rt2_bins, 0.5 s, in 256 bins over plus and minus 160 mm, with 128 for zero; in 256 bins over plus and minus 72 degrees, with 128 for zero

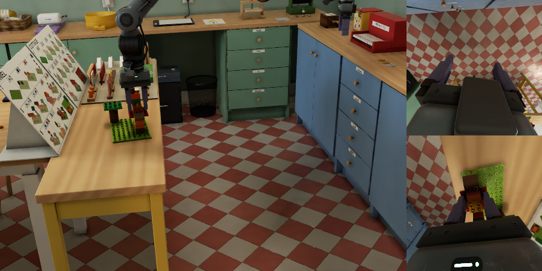R -269 -608 862, 0 0 -100, -94 -33 1, 41. L 495 171 946, 0 0 -100, 0 -100 0, 94. Base. Camera 155 -2036 1389, -13 91 -40, 99 13 -4

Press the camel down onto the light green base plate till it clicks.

0 128 128 124 128 128 128 142 128 128 128 128 128 128 0 128 128 128
